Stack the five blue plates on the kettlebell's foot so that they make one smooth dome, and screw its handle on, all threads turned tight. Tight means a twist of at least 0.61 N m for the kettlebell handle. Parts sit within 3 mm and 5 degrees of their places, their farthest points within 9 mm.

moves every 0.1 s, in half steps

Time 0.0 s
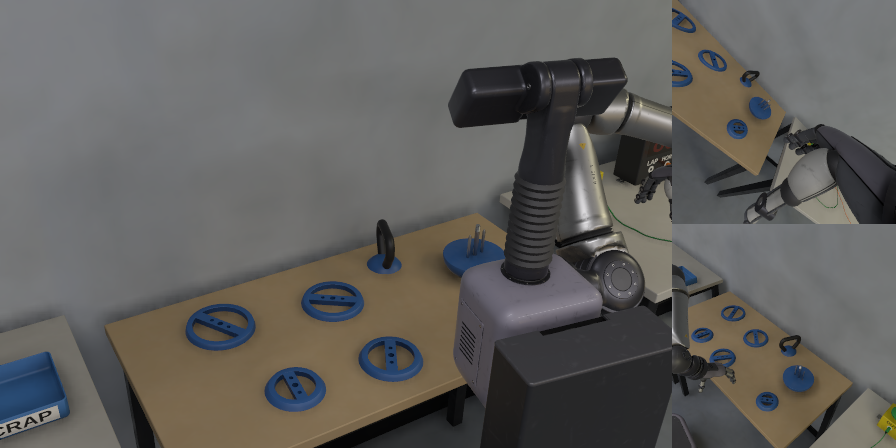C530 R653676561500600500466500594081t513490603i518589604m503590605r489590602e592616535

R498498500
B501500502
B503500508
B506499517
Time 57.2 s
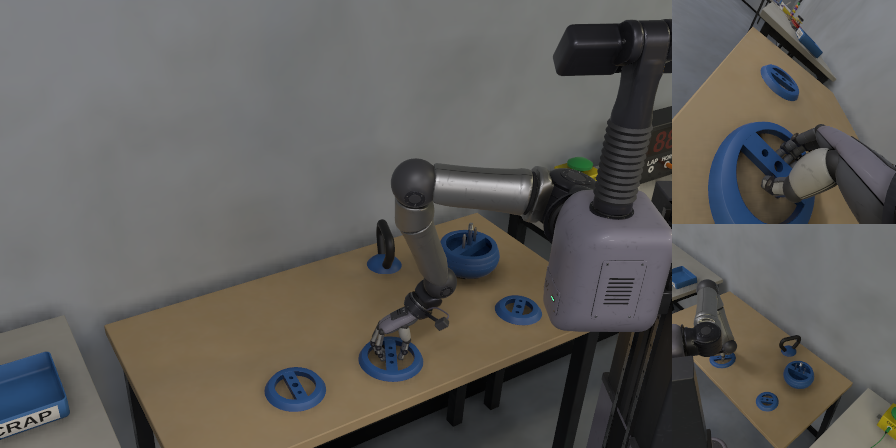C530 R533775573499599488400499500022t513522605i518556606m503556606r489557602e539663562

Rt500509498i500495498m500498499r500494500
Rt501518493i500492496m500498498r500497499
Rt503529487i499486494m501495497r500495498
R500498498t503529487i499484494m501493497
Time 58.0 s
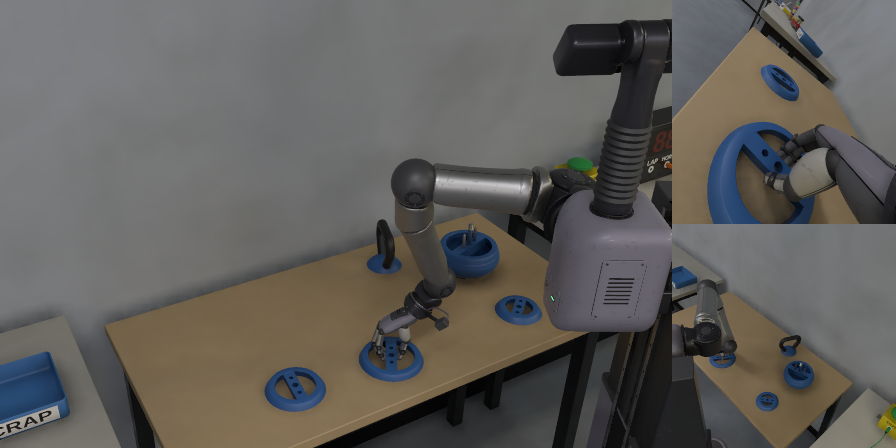C530 R533775573500599488400500500018t513524604i517555605m503555605r490555602e539663562

R507462511500504500500
R516444524500506500500
R535434552500514500500
R551428579500520500500
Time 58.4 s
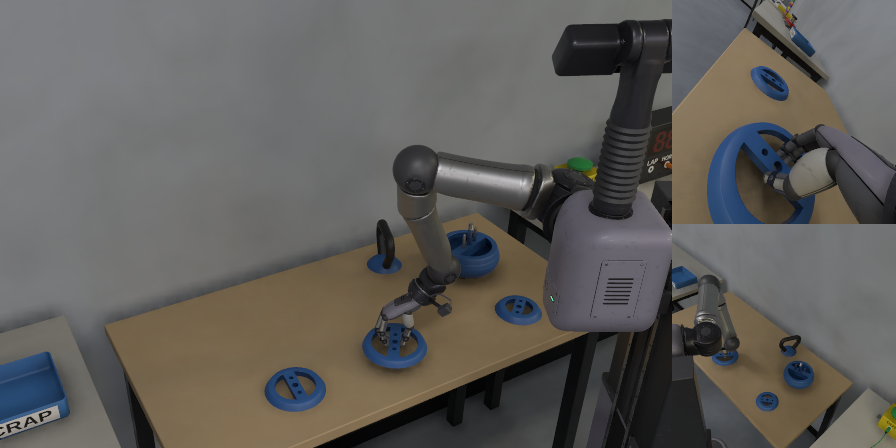C530 R536767578499599488400500505018t514525604i517555605m503555605r490554602e540657564

R563432598500524500500e519460558
R566436605500526500500
R568440607500526500500
R568440607502526500500
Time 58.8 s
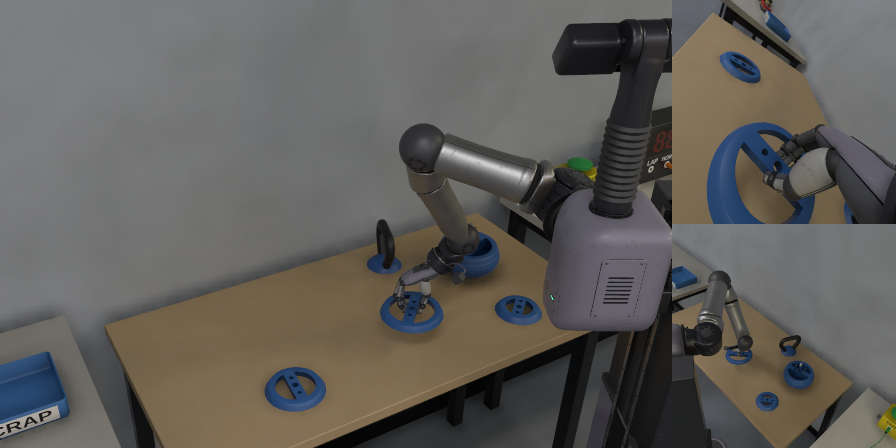C530 R546757596497599488402500519018t514525604i517555605m503555605r490554602e543651575

R568440607502526500500
R570440607500526500500t501529487
R568442609500526500500
R570444609500526500500e531490553
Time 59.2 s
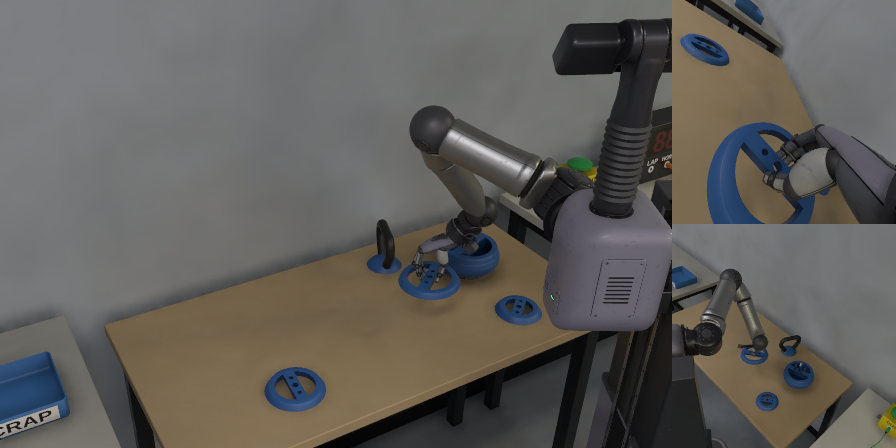C530 R557748614496599488406500534018t514525604i517555605m503555605r490554602e548646586

R568446611502526500500e531496551
R570450611502528500500
R570450611502528500500
R570454611500528500500
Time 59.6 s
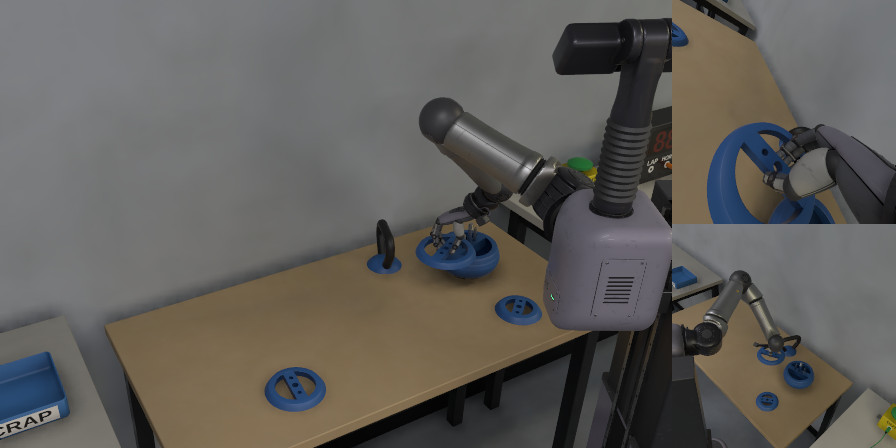C530 R569741633494599489412500548018t514525604i517555605m503555605r490554602e554645594

R572460611500526500500t500529487
R570468611500526500500
R568478607502526498500
R563486600502526498500
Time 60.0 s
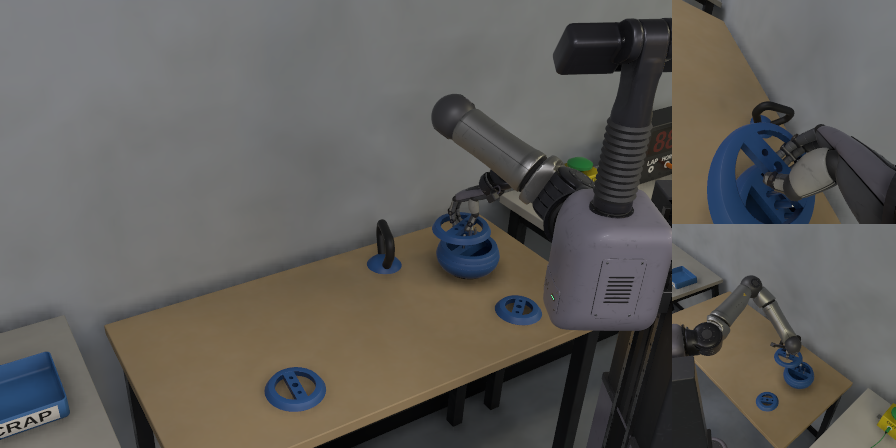C530 R580737652492599490420500561018t513524604i517555605m503555605r490554602e561647604

R552494585502522498500
R542498568502518500500
R530502545
R520504526502508500500
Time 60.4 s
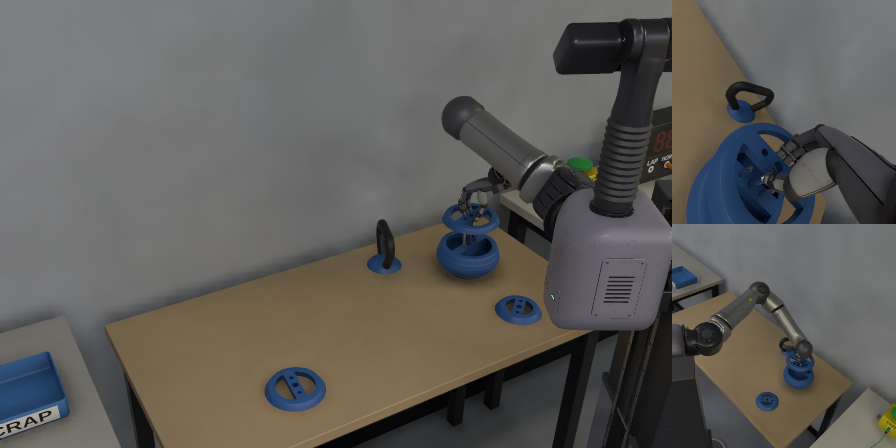C530 R587738664491599491427500568018t513524604i517555605m503555605r490554602e567651611

R511502511
R504498502
hold
hold
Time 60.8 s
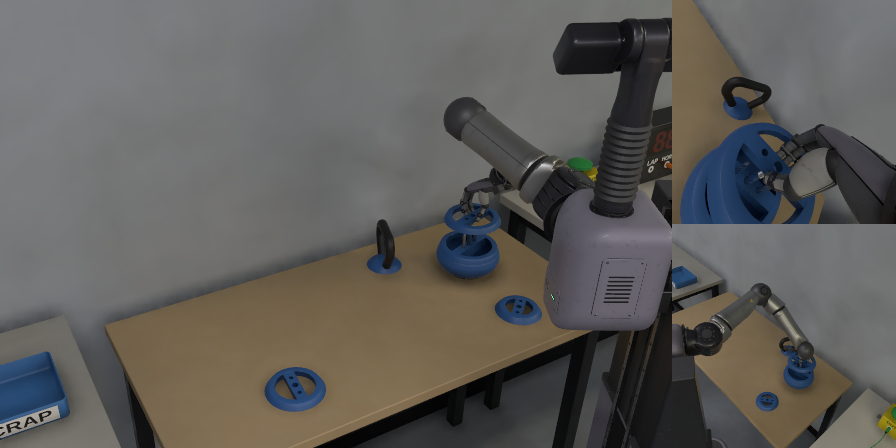C530 R588739665491599491428500569018t513524604i517555605m503555605r490554602e568652612

Rt499529487m500493497
hold
hold
R498492496
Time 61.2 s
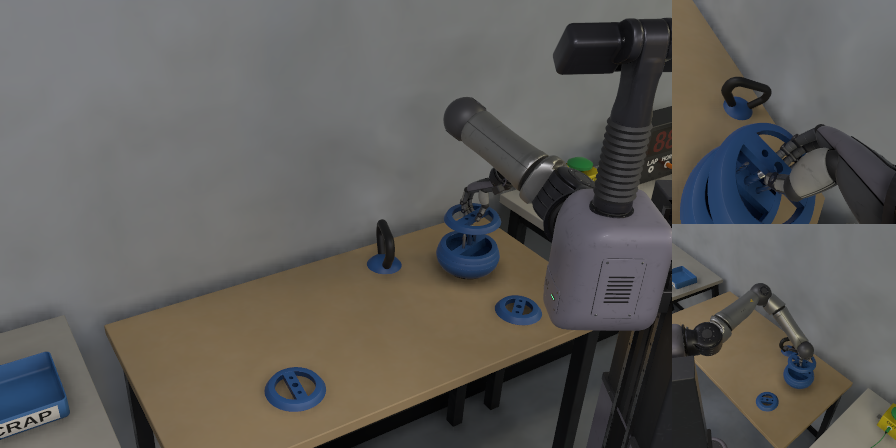C530 R588739665491599491428500569018t512525604i517555605m503555605r490555602e568652612

hold
hold
R500492496
hold
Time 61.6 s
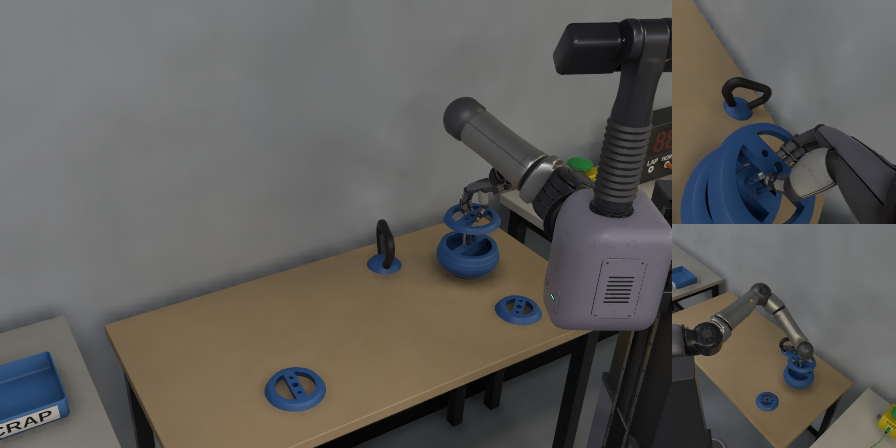C530 R588739665491599491428500569018t512525604i517555605m503555605r490555602e568652612

hold
R500498496500494500500
R500504496500490502500
R500510496500490502500
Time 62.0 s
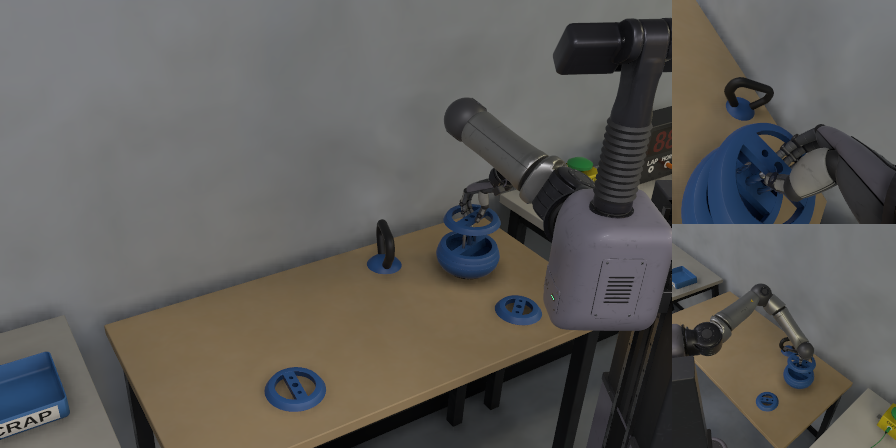C530 R587740665491599491425500567018t512525604i517555605m503555605r490555602e569652613

R500510496
R500512498500498500500
R500516498
R500522496
